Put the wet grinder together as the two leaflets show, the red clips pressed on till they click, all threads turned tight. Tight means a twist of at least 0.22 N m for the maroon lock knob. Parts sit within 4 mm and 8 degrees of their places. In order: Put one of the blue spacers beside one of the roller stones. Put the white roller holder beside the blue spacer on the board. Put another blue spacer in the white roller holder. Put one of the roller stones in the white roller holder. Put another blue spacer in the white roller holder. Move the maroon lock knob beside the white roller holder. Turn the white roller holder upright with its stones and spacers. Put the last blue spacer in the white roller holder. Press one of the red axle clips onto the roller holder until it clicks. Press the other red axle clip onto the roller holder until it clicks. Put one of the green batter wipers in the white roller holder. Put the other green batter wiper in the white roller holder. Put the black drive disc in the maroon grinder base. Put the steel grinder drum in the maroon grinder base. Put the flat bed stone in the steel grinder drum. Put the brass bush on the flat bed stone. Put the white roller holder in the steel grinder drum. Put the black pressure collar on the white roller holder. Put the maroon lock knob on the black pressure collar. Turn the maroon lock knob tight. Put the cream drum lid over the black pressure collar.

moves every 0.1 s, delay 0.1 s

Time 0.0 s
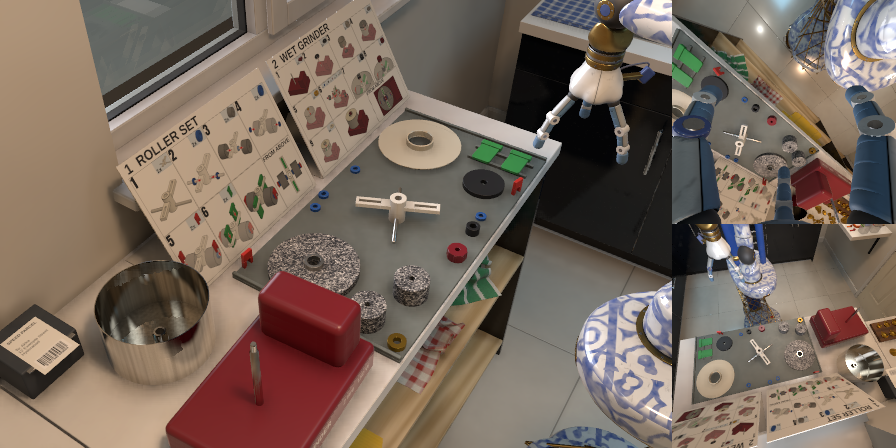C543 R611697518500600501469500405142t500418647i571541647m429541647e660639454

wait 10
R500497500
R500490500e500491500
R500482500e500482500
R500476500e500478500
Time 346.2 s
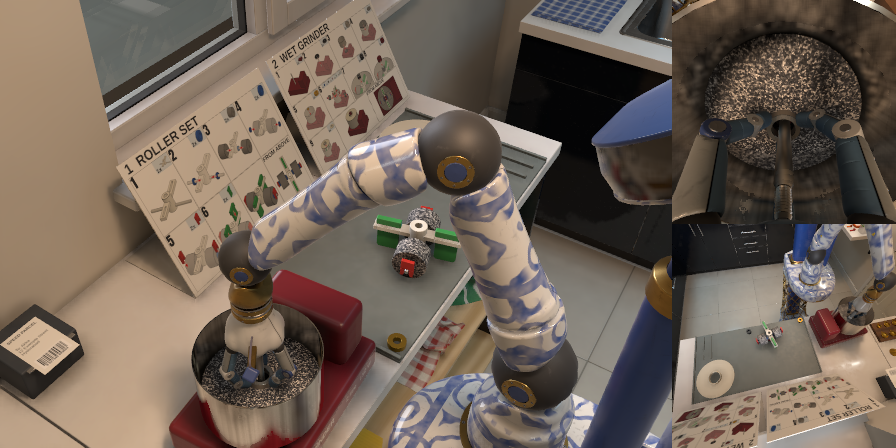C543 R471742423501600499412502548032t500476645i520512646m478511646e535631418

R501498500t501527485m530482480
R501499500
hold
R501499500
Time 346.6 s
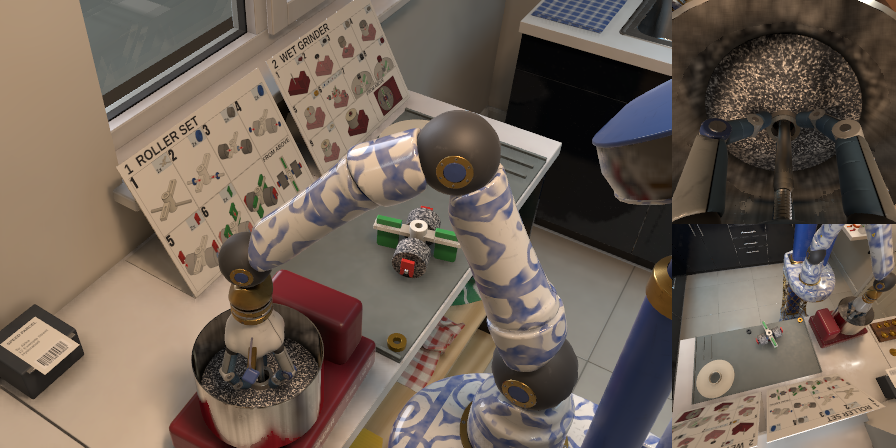C543 R471742423501600499412502548032t500476645i520512646m478511646e534631418

hold
R499497501t501527485i469478476m530483481
hold
R500496501
R500495502
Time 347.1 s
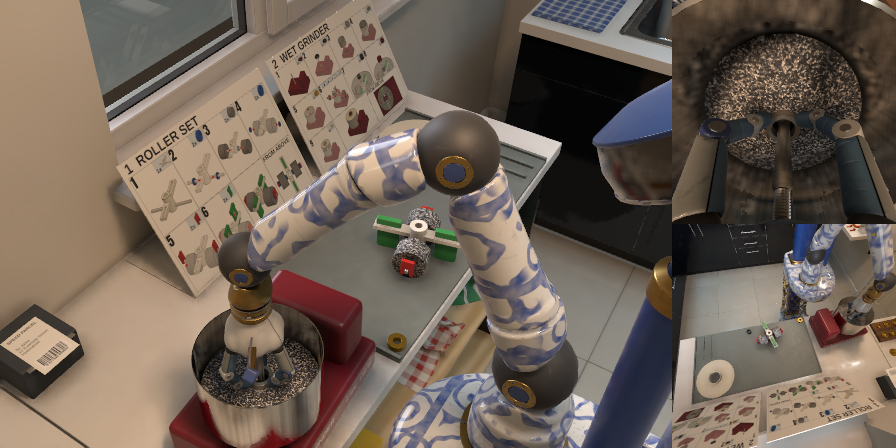C543 R471742423501600499412502548032t500476645i520512646m479512646e534631418

R500496502
R500497501
R501498500
R501498500
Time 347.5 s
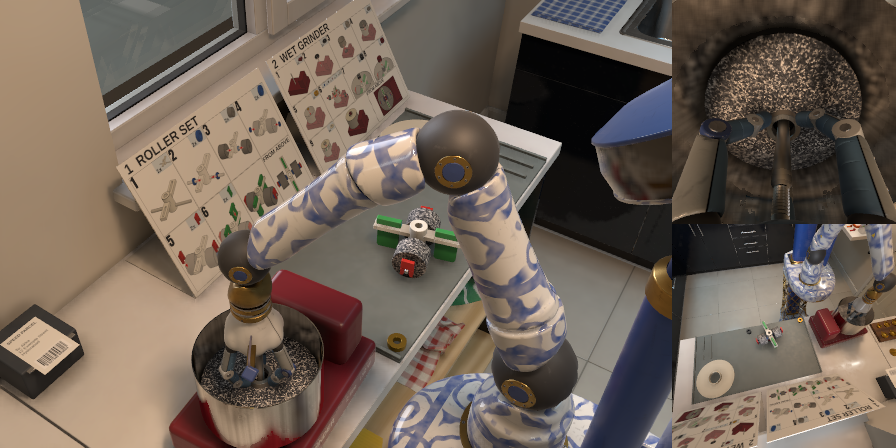C543 R471743424501600499412502548032t500476645i520511646m479512646e534631418

R501498500
R500498499
R500498499
R500498500
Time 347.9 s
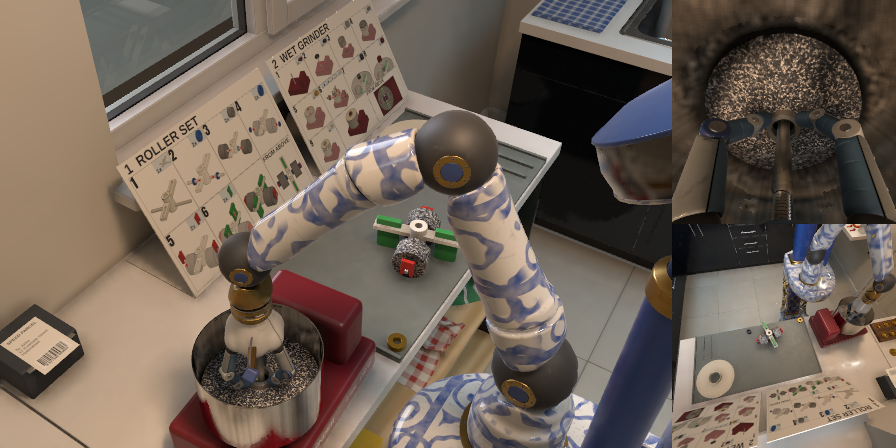C543 R471743424501600499412502548032t500476645i520511646m479512646e534631418

R501498500499500499500
R501498500
R500498500499500499500
R500498500
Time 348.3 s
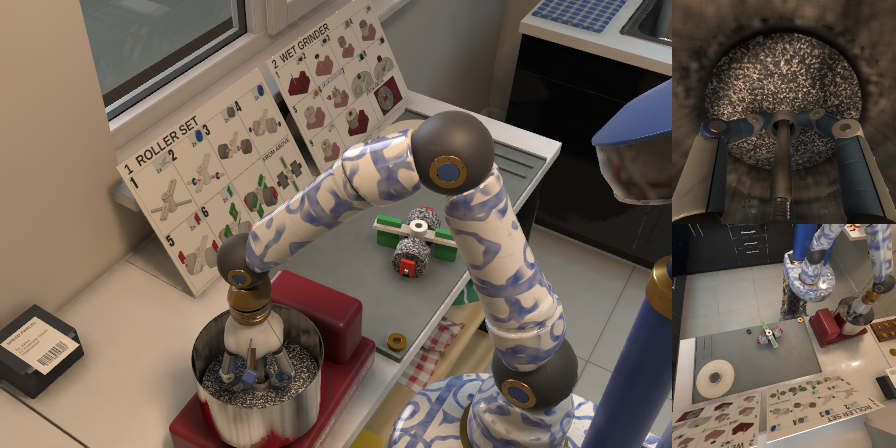C543 R471744424502600498412503548032t500476645i520511646m479512646e533632419

R500498500499500499500
R501498500
R501498500499500499500
R501498500
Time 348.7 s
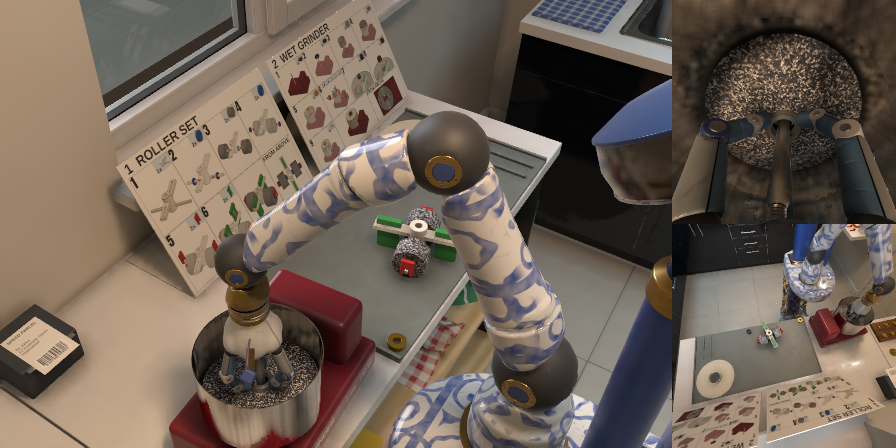C543 R471745424504600497412505547032t500476645i520511646m479512646e532633420

R500499500499500499500
hold
R501499500500500499500
hold
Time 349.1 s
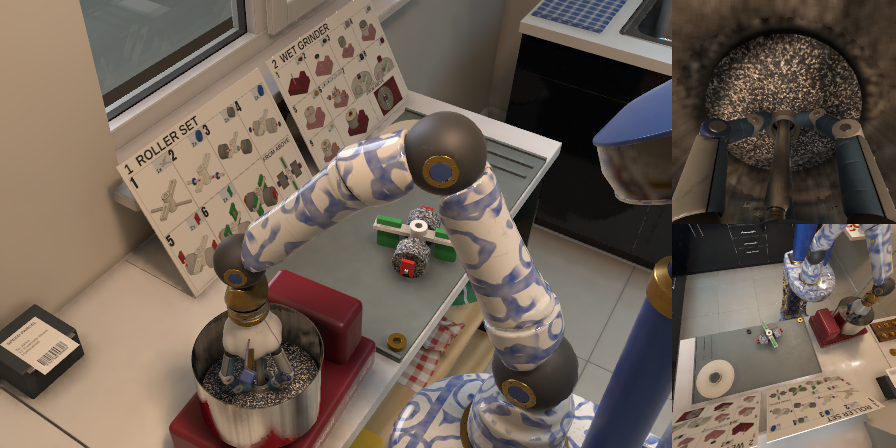C543 R471745424504600496412506547032t500476645i520511646m479512646e531633420

R501498500501500500500
R501498500501500501500
R501498499501500501500
R500498499
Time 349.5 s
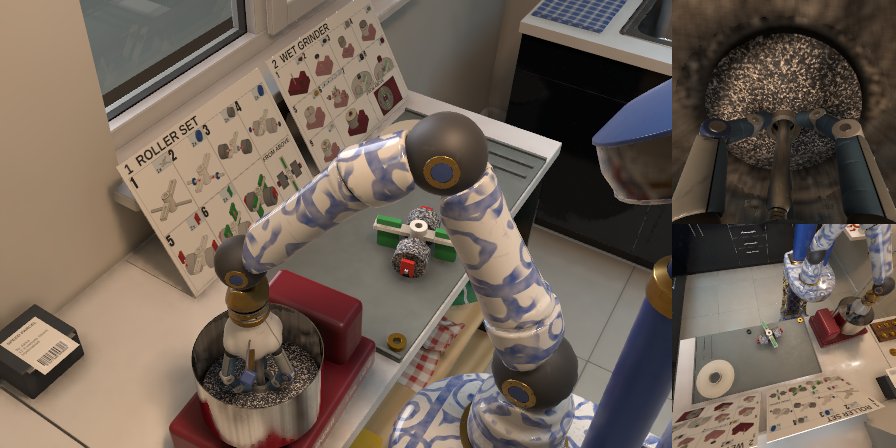C543 R471745424504600497412505547032t500476645i520511646m479512646e532633420

R500496500500500500500
hold
R501497500
hold
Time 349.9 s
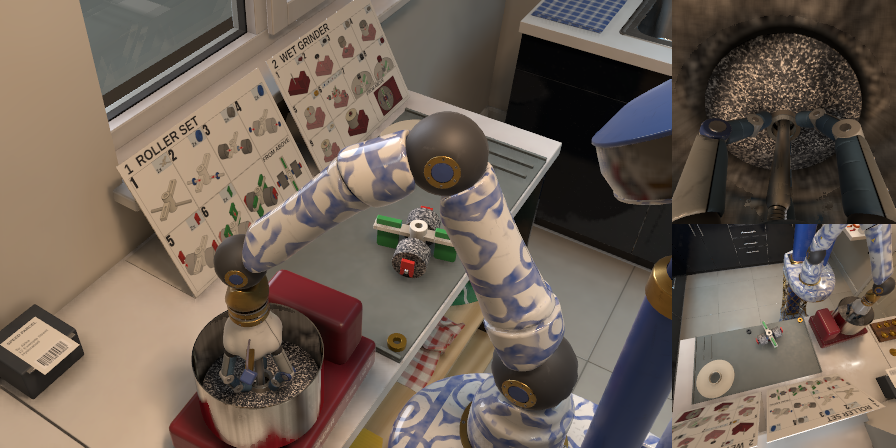C543 R471745424504600497412505548032t500476645i520511646m479512646e532633419

Rt501527485i468477475
R500500500t501523489i473482482m524485486
Rt500509497i489492495m510494496
Rt500499500i500501500m499500500
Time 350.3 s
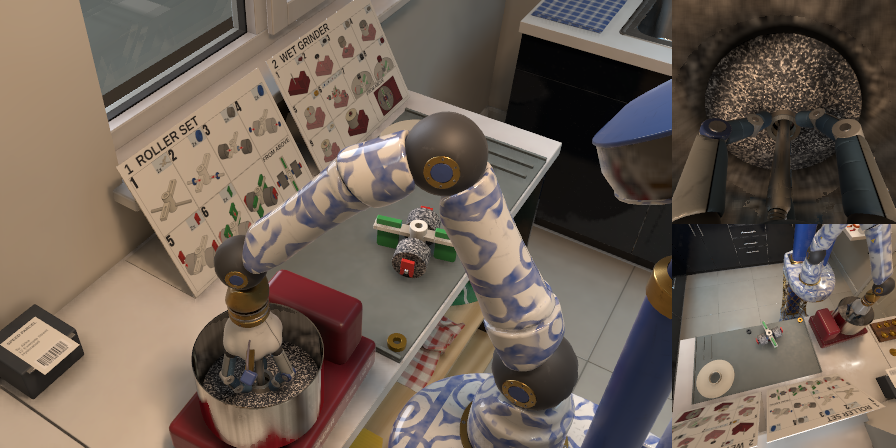C543 R471745424504600497412505548032t500476645i521512646m479512646e531633420

Ri501500500m499501500
Rt500498499i501501499m499501499
Rt500492501i508505501m493504501
Rm494504500
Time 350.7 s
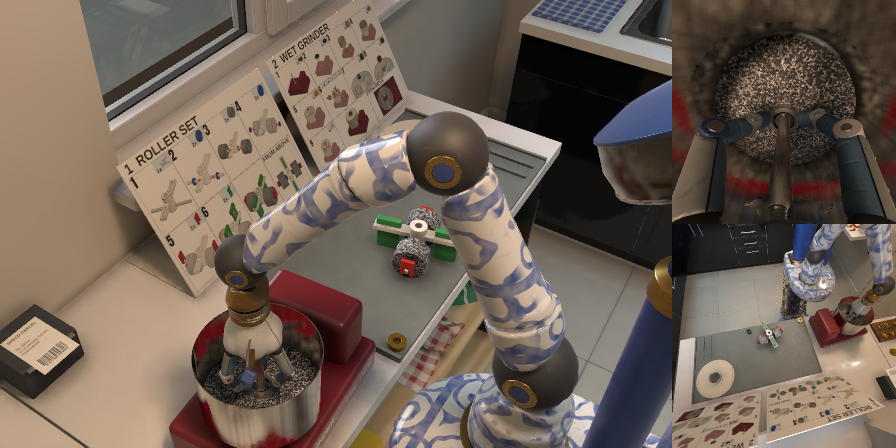C543 R471745424504600497412505548035t500474645i521512646m477513646e532633419

hold
Ri503502500
Rt500499500m499501500
hold
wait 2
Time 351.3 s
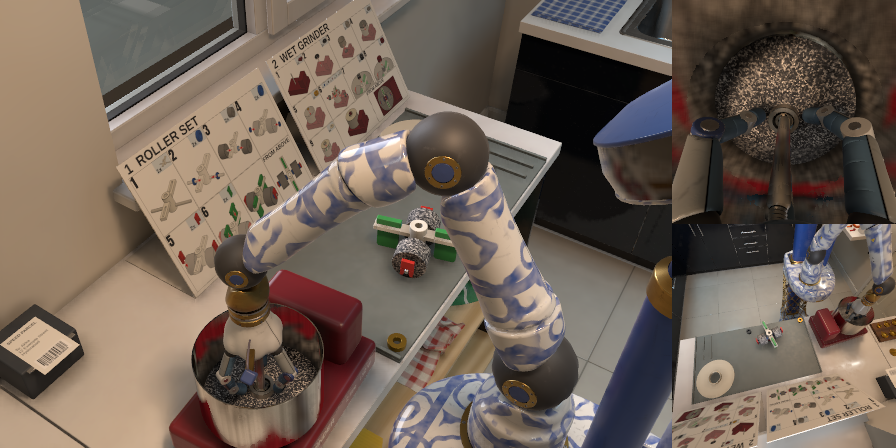C543 R471745424504600497412505548049t500468646i528516646m472516646e532633419

hold
R501493500
R501484500
R500471500
R499461500
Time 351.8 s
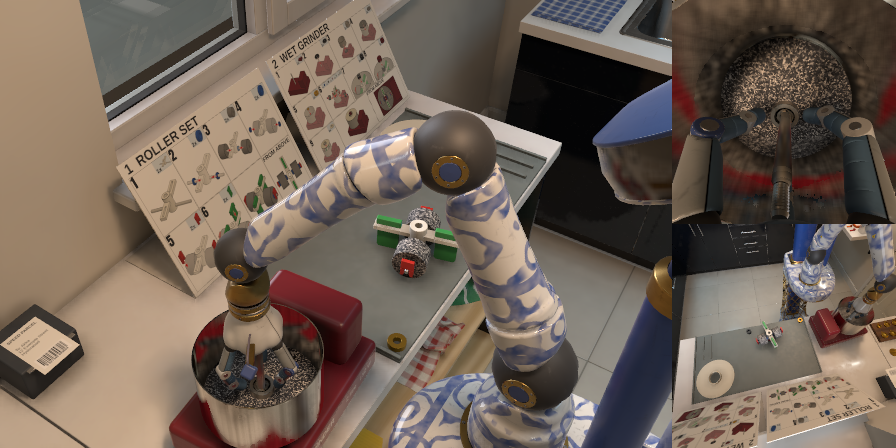C543 R471741424504600498412504548049t500467646i528517646m472516646e533632418

R500455500
R501453500
R501451501
R505454505500502500500
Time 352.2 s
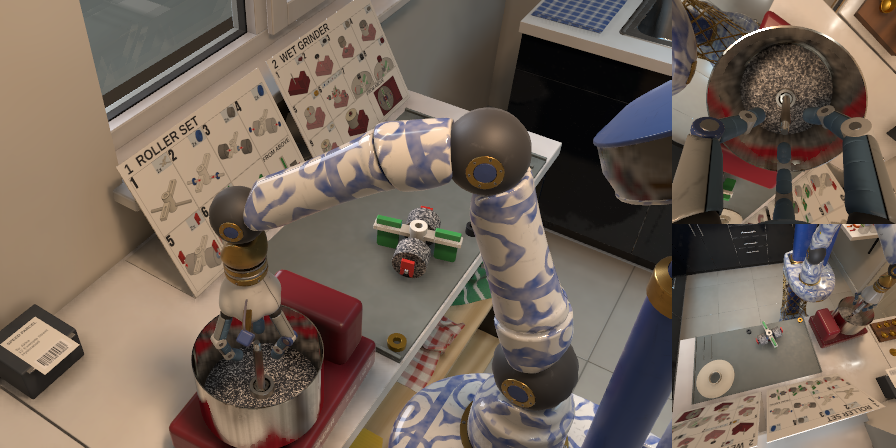C543 R471721424503600498412504548049t500467646i528517646m472516646e541627414

R520470515500505500500
R536487525500509500500
R544497531501511500500
R544499531501511500500
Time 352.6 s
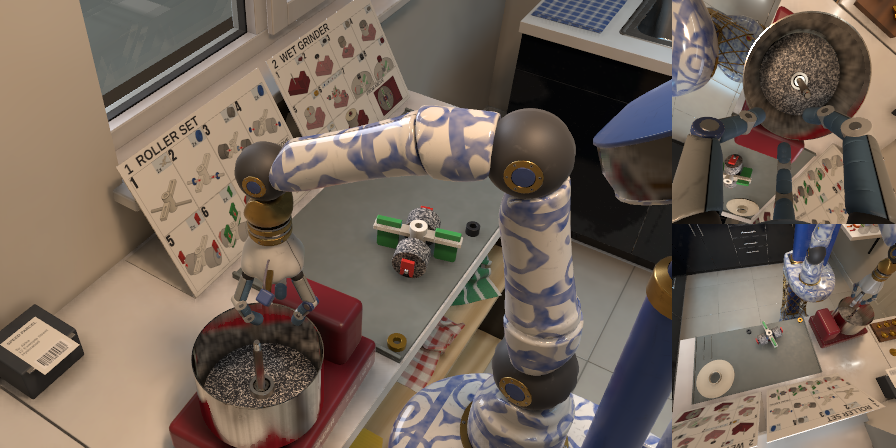C543 R484711433502600498418503557049t500467646i528517646m472516646e555624407

R544500531501511500500
R544500532501511500500
R545500532501511500500
R544500532501511500500
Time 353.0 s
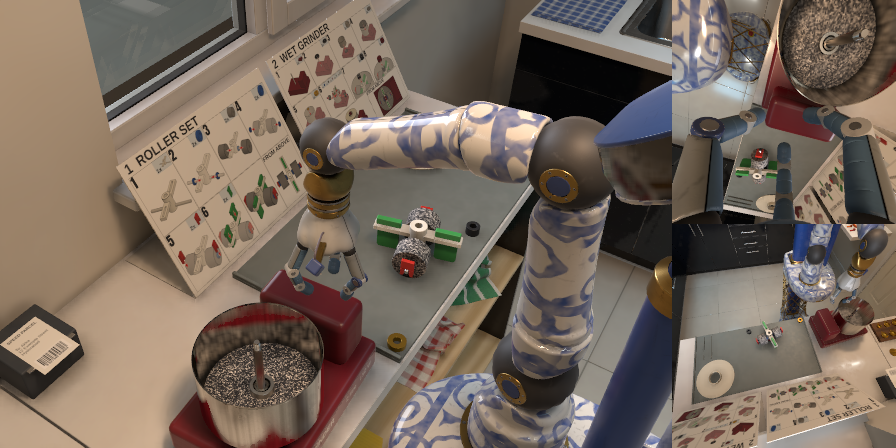C543 R503711446500600498428502570049t500467646i528517646m472516646e563622401

R544502531501511499500
R544505531501511499500
R542513530501511500500
R538523527501510500500
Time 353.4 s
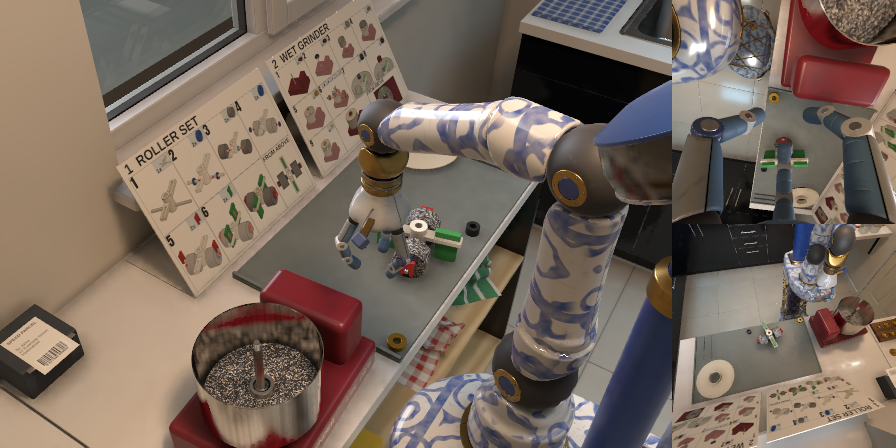C543 R521713459499600499441501580049t500467646i528517646m472516646e567622399

R530535522501507499500
R520544515501505499500
R511551508
R505553503
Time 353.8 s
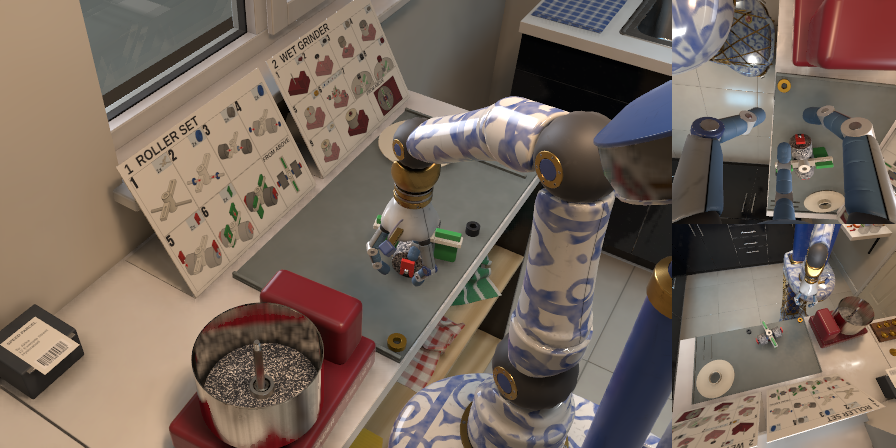C543 R531731466499600499447501585049t500467646i528517646m472516646e563623408

R501554500
R500553499501500500500
R500548499
R500541499
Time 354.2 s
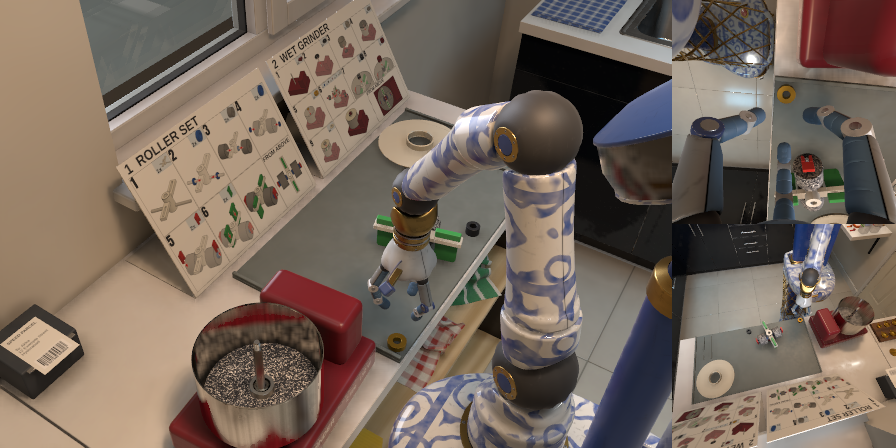C543 R531751466500600499447501585049t500467646i528517646m472516646e556625419

R500530499
R500519500
R499510500
R499505500
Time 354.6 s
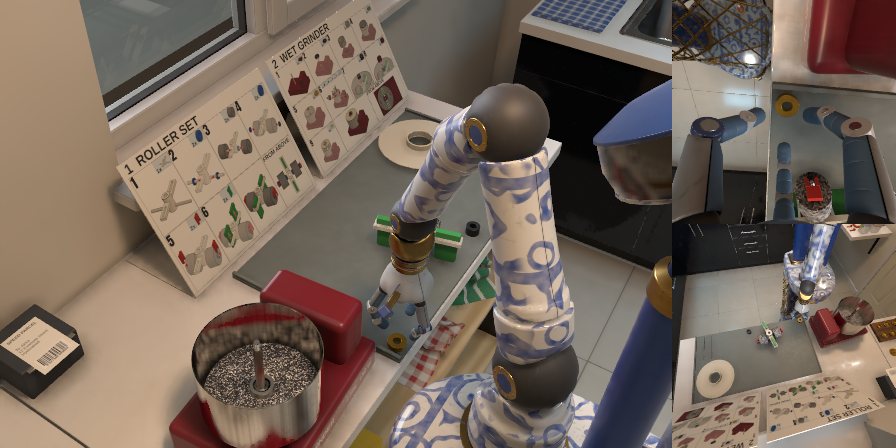C543 R531762466500600499447500585049t500467646i528517646m472516646e550630430

R500502500
hold
hold
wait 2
R499505500
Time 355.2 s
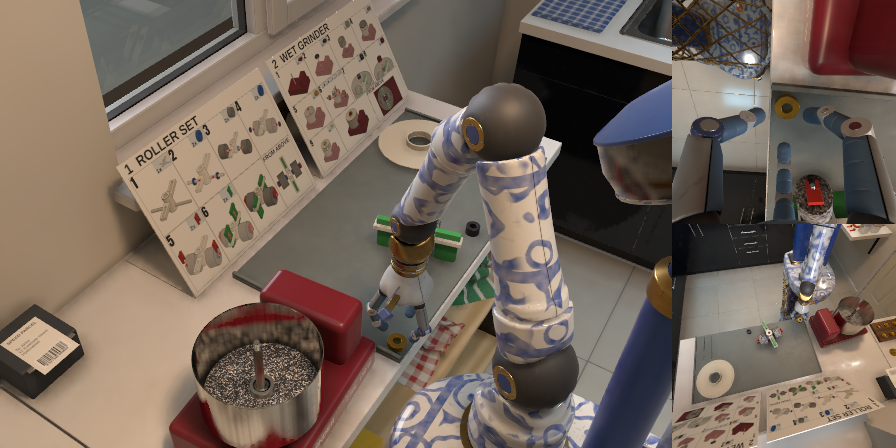C543 R531763466500600500447500585049t500467646i528517646m472516646e550630431

R498510500
R497515501
R498518500
R500515500501500500500
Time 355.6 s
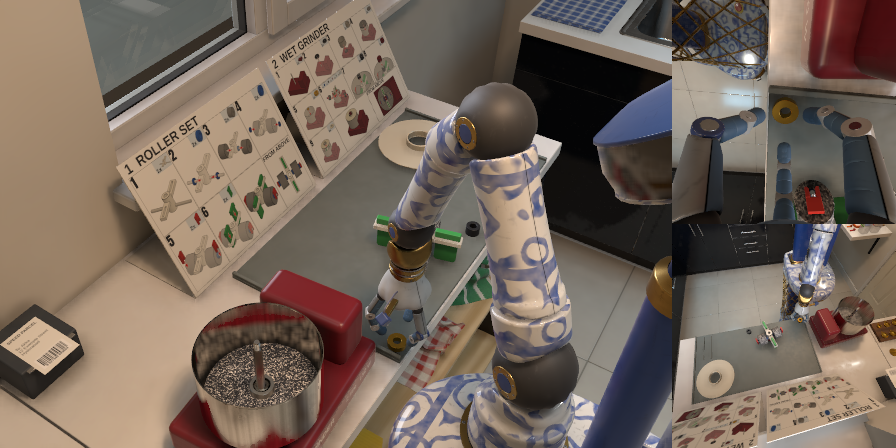C543 R530768466500600500447500585049t500467646i528517646m472516646e546633436

R500510500
R500505500
R500503500
hold
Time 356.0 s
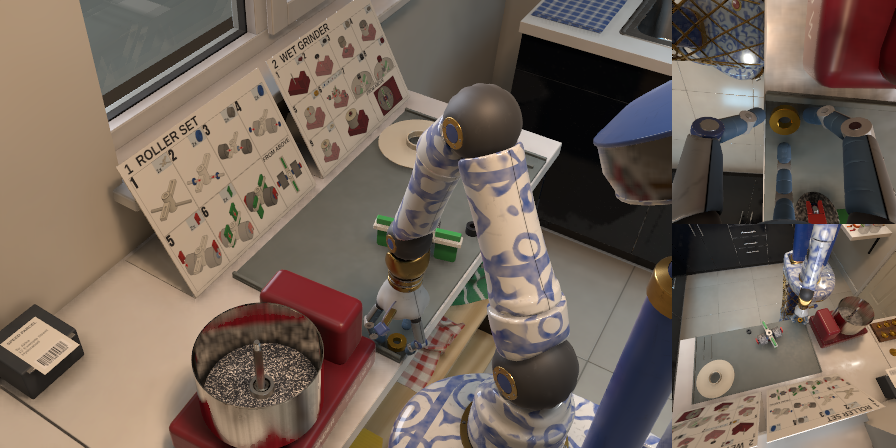C543 R530772466500600500447499585049t500467646i528517646m472516646e545635439

hold
hold
Rt500505500i496497500m504497500
Rt500510500i491495500m509495500
Rt500511500i490494500m510494500
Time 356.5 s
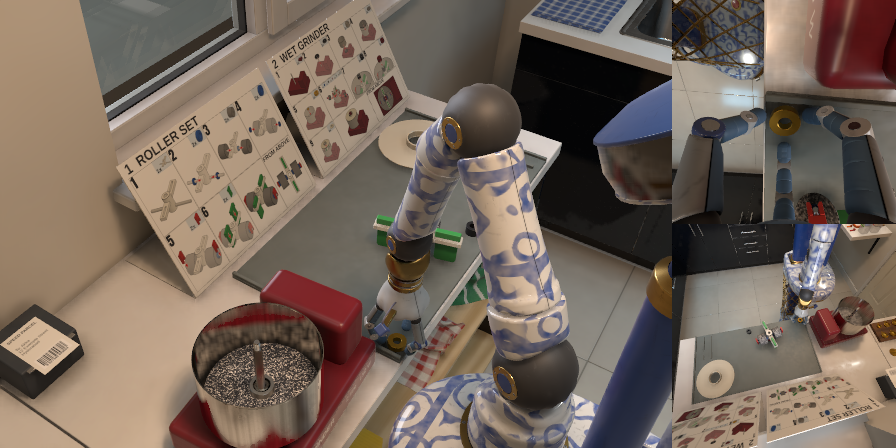C543 R530772466500600500447499585045t500470646i527515646m473515646e545635439

Rt500510500i490494500m509495500
Rt500508496i489493494m510494495
Rt500516490i478486485m521488486
Rt500520488i474483481m525486482
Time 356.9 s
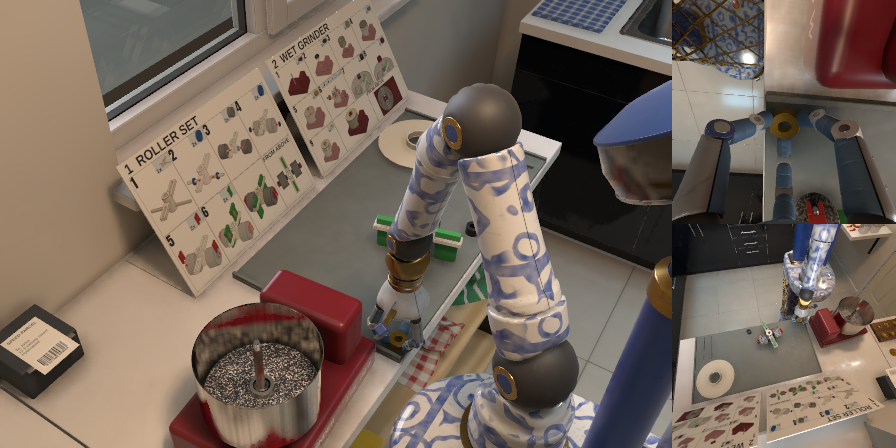C543 R530772466500600500447499585029t500477646i520513646m482510646e545635439

Rt500516492i481487488m518490489
hold
Rm517491490
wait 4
R500495500
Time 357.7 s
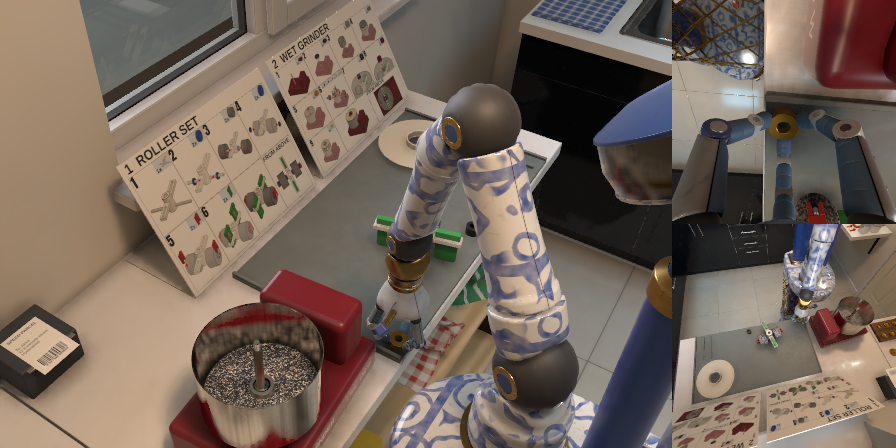C543 R530772466500600500447499585028t500477645i519512645m483510644e545635439

R500488500
R500478500t500517492i482486489m516490490
R500468500
R500459501t500519490i479484486m520488488
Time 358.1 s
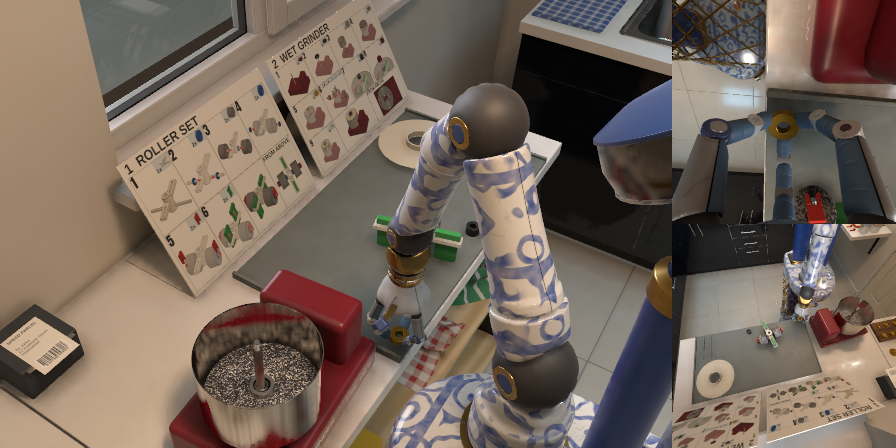C543 R530766466500600501447499585028t500477645i519512645m483510644e549630431

R500451501t500522488i476483483m523487485
R498446499t500525486i473481480m525485482
R494446497499499499500
R487448492499497499500t500524487
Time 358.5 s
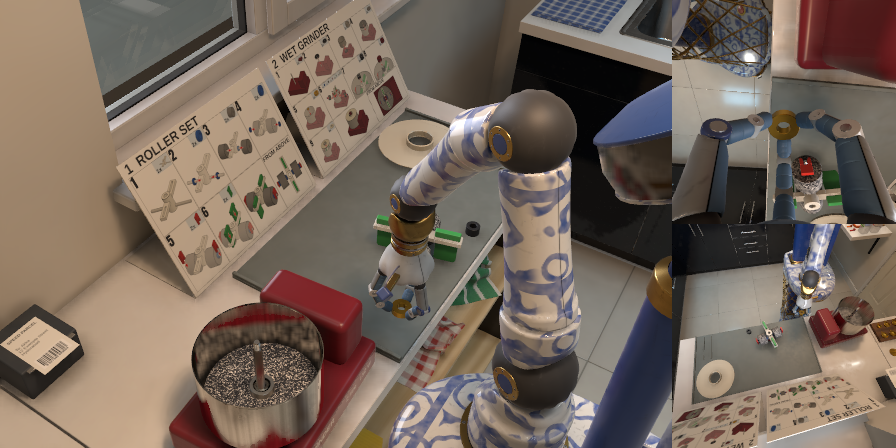C543 R530745466500600501447499585027t500477645i519511645m483510644e558624414

R479453486499495500500m524485483
R471460479500492500500
R463468474500490500500
R459475472499489500500
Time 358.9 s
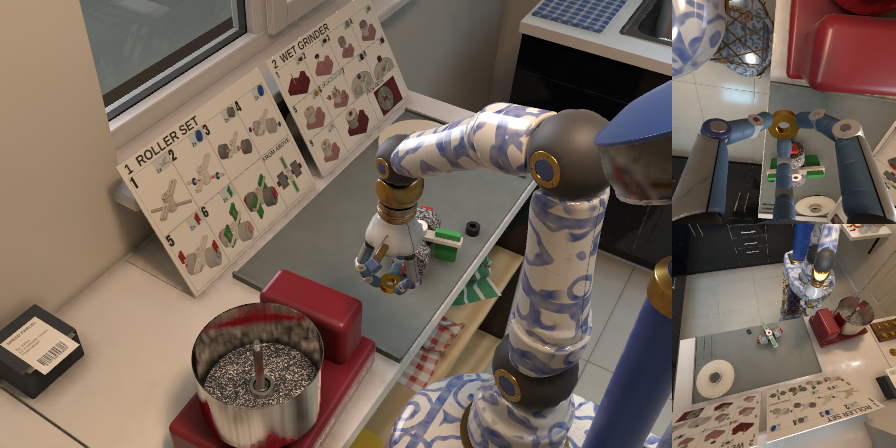C543 R522728460500600501441499581027t500477645i519511645m483510644e563623405

R458478471499489500500
R457479470499489500500
R457480470499489500500
R457480470499488501500
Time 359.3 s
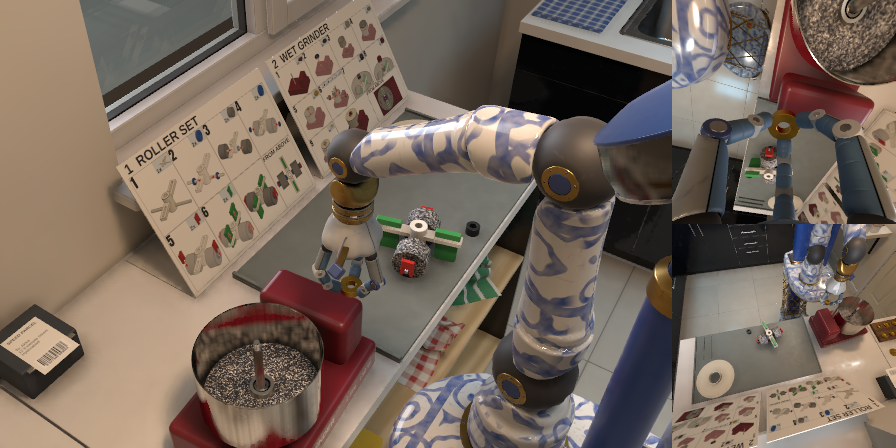C543 R502716446501600501428500569027t500477645i519511645m483510644e562623403

R457480470499488501500
R458480470499489501500i473480480m523484484
R457480470499489500500
R463488473500490500500
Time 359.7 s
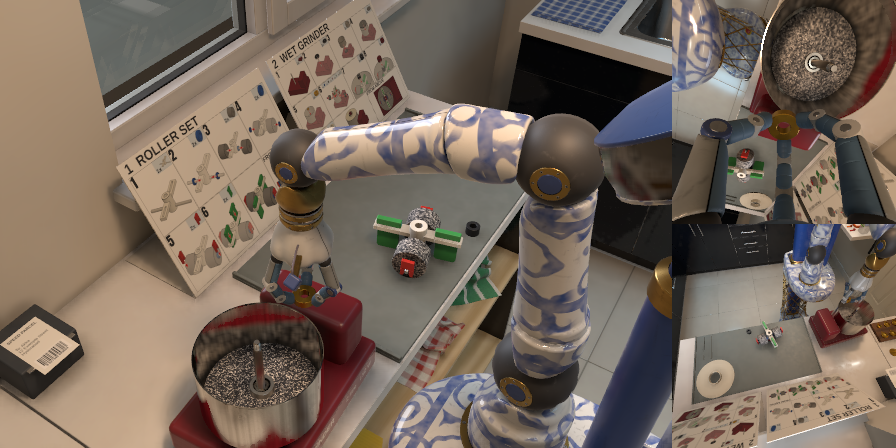C543 R487708435500600500418500558027t500477645i519511645m483510644e557623404

R472503480500492501500
R484514488499495501500
R493516495
R499513499
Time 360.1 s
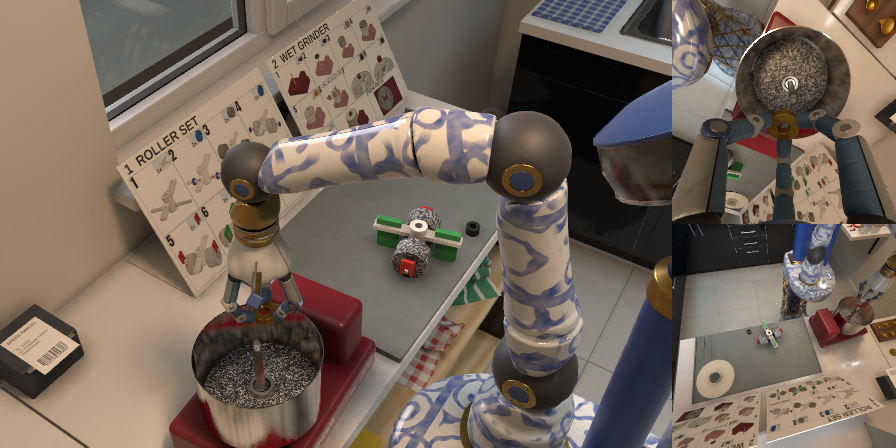C543 R474709426501600500412501547027t500477645i519511645m483510644e549625408

R501508500
hold
R500501501
hold
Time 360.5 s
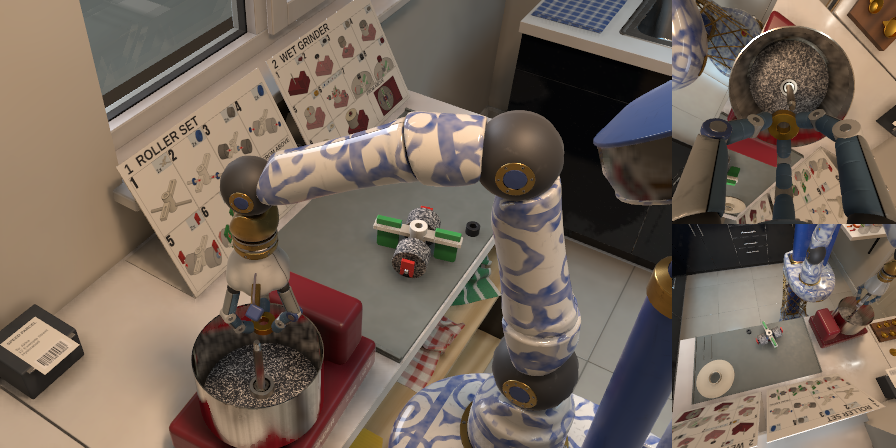C543 R474712426500600500412500547027t500477645i519511645m483510644e549625408

Ri474479480
hold
hold
R497503498
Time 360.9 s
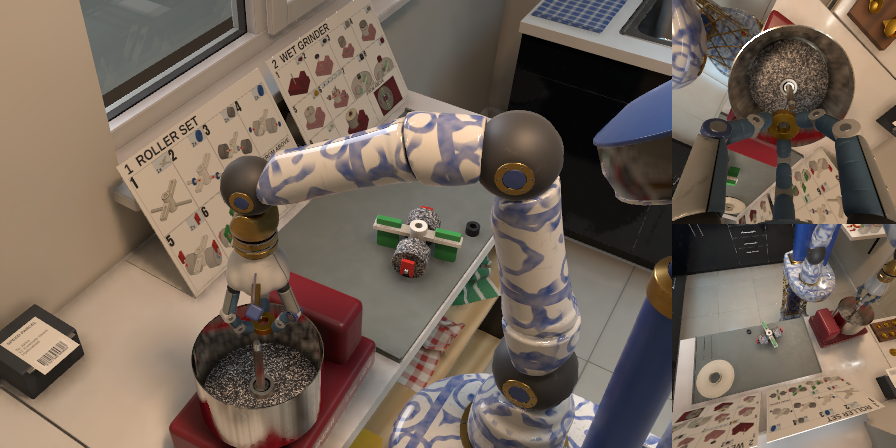C543 R474712426500600500412500547027t500477645i520511645m483510644e548625408

R494508496499500499500
R492512496498500499500t500525486m522484485
R493515497e490504510
R497515498
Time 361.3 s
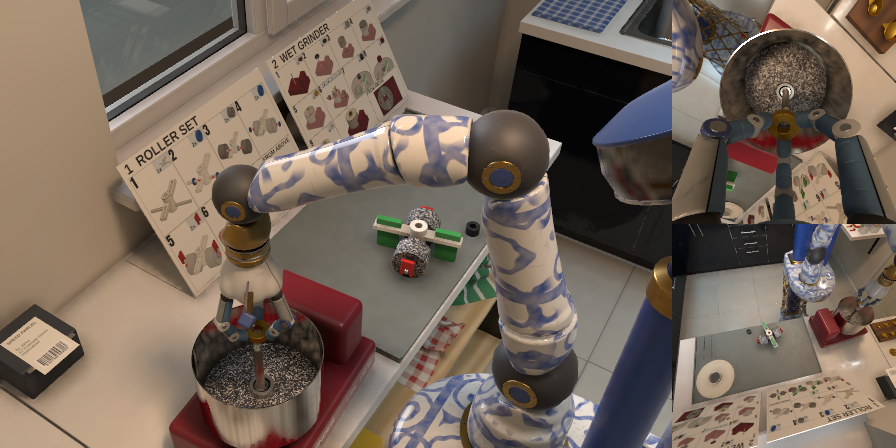C543 R471717424501600498412502547027t500477645i520511645m483509644e544626411

R500514499
R500513499
R500513500
R501511501
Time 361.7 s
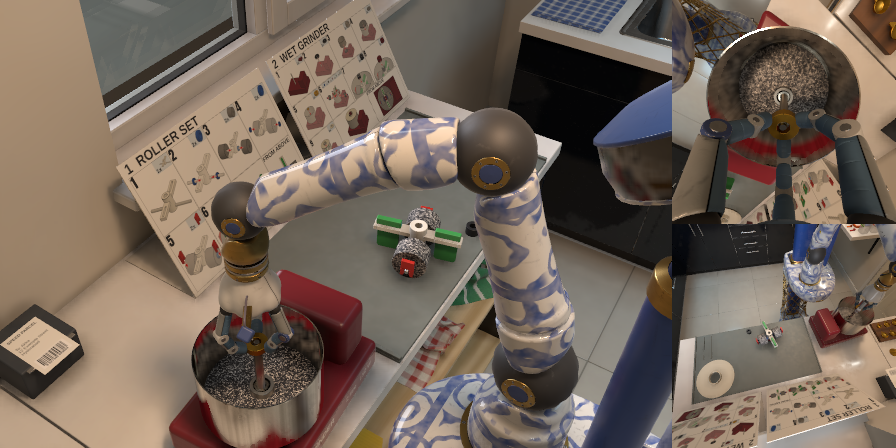C543 R471723424501600498412502547027t500477645i520511645m483509644e543627413

R501509500
R500505500
hold
hold
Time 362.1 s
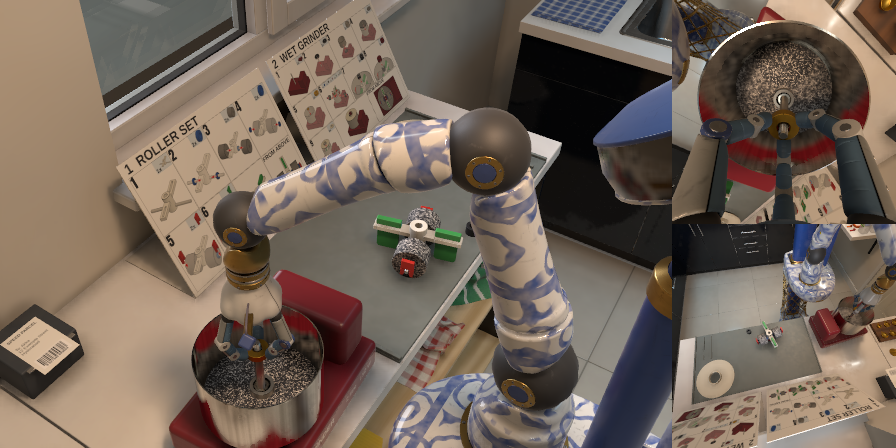C543 R471726424501600498412502547027t500477645i520511645m483509644e541627414

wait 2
R500505500
R501512499t500526485m521484486
R501520500
R500527500
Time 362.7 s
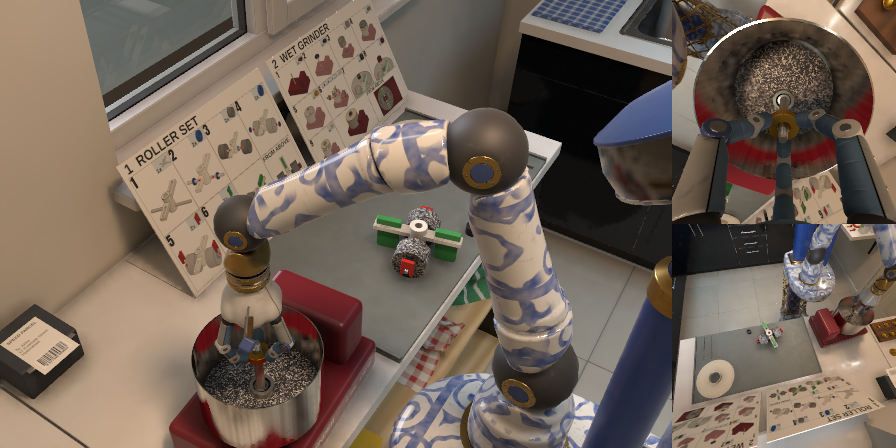C543 R471730424501600498412502547027t500477645i520511645m483509644e540628415

R500531500500500499500
R500529500
R501522500
R501513500
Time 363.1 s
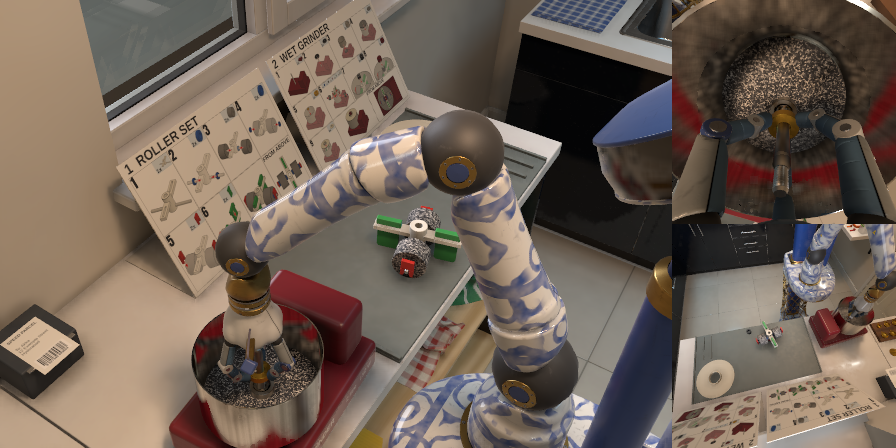C543 R471741424502600498412503547027t500477645i520511645m483510644e534631418

R501506500
hold
hold
hold
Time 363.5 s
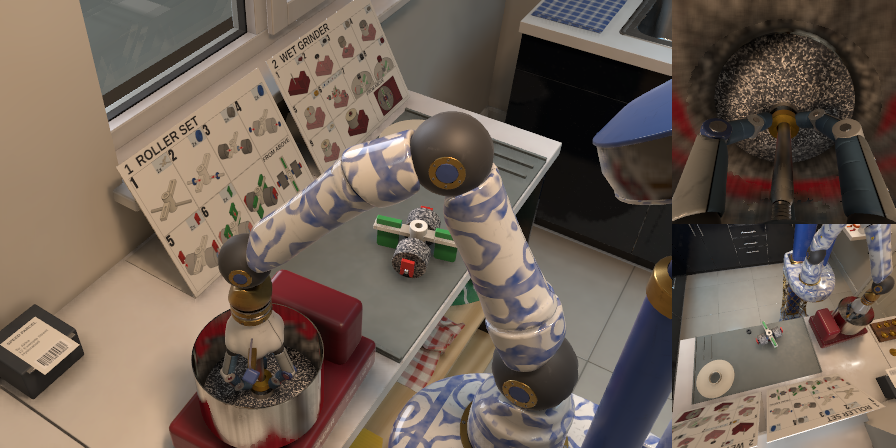C543 R471745424502600498412503547027t500477645i519511645m483510644e533632418

hold
Rt500520490i479485486m516488491
Rt500507497i493494496m506496497
Rt500499500i501500500m499500500
Rt500499500i501500500m499500500
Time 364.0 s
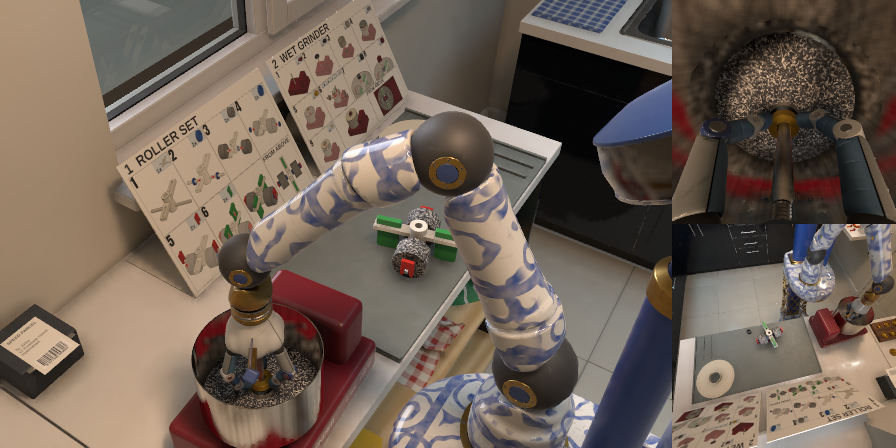C543 R471745424502600498412503547029t500477645i520512645m482510645e533632418

Rt500498500i501500500m499500500
Rt500498500i502500500m499501500
Rt500496500i503501500m497502500
Rt500498500i503501500
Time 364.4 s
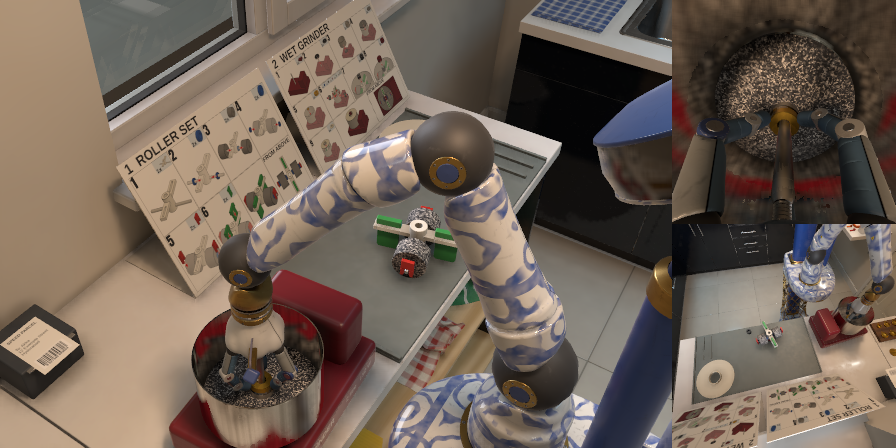C543 R471745424502600498412503547035t500473645i523513645m480512645e533632418

Rt500498500i503502500m495503500
Rt500498501i503502501m495503501
Rt500497501m495503501
Ri502501501
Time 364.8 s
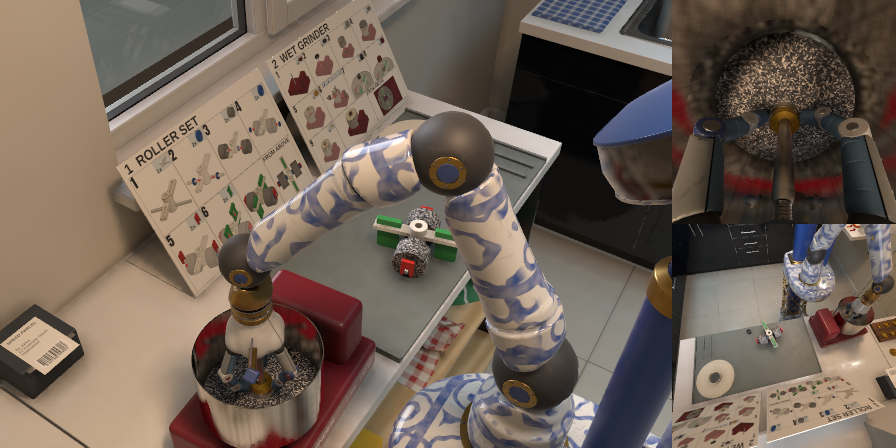C543 R471745424502600498412503547043t500470646i526515646m475515646e533632418

Rm498501501
hold
Rt500499500
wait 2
R500492500
R499483500
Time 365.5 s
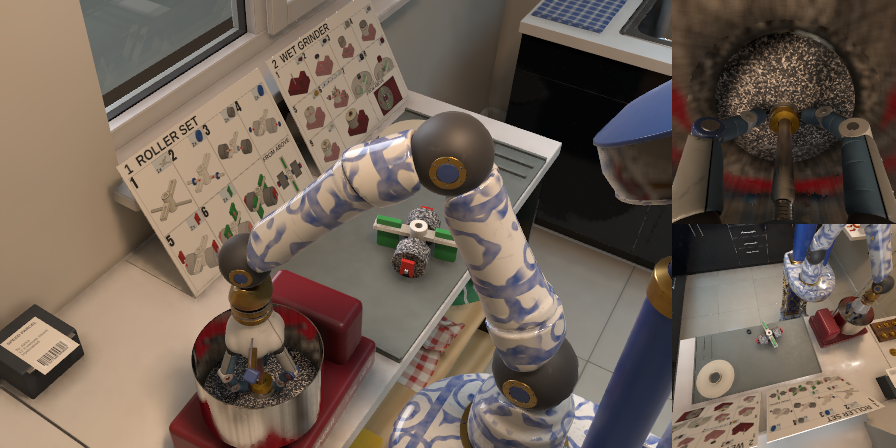C543 R471743424502600498412503547047t500468646i527516647m473516647e533631418

R499470500
R500460500
R500454500499500500500
R501452502499501500500
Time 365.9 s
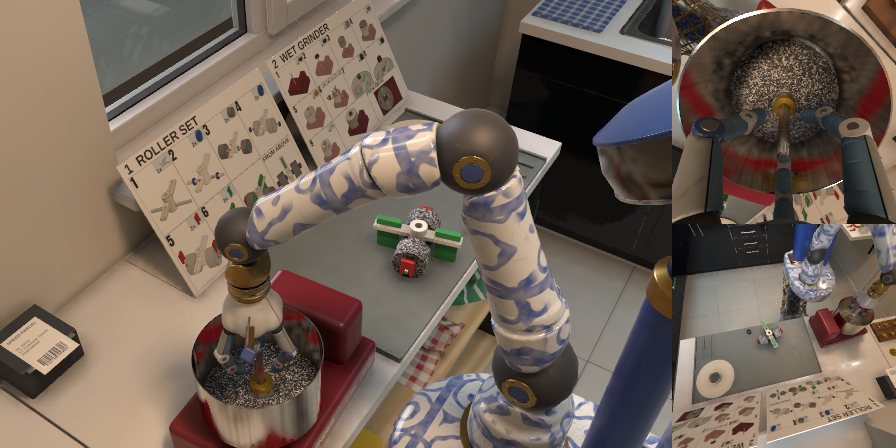C543 R471728424502600498412502547047t500468646i527516647m473516647e541628414

R507455512500505500500
R516461523500509500500
R524469533500513499500
R528478538500515499500
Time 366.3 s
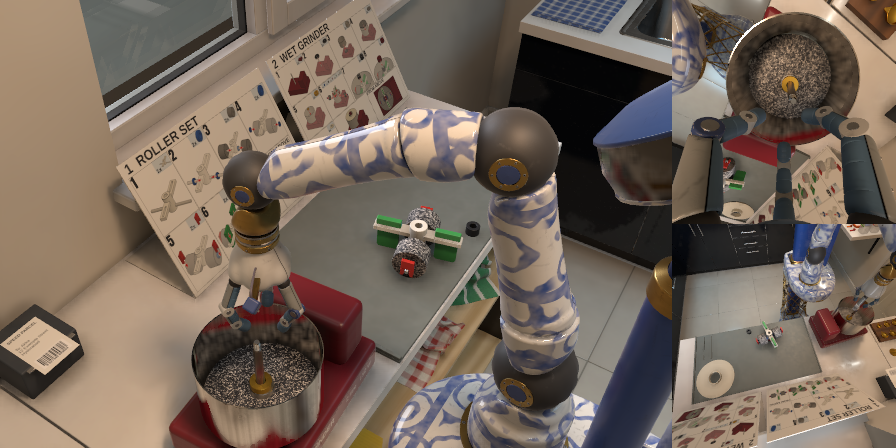C543 R476712430501600497417502555047t500468646i527516647m473516647e548625411

R530490542501516499500
R532499544501517499500
R532504545501518499500
R532505544501518499500
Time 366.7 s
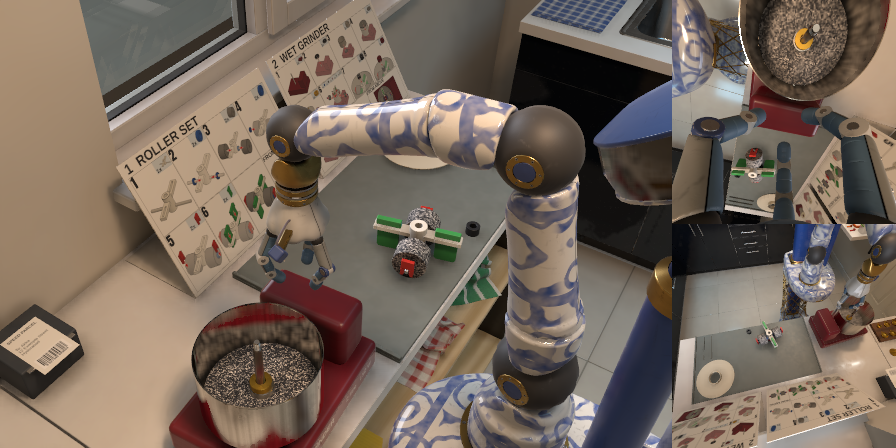C543 R489708448501600498433502574047t500468646i527516647m473516647e554624409

R533505544501518499500
R533505544501518500500
R533506544501517500500
R533506544501517499500
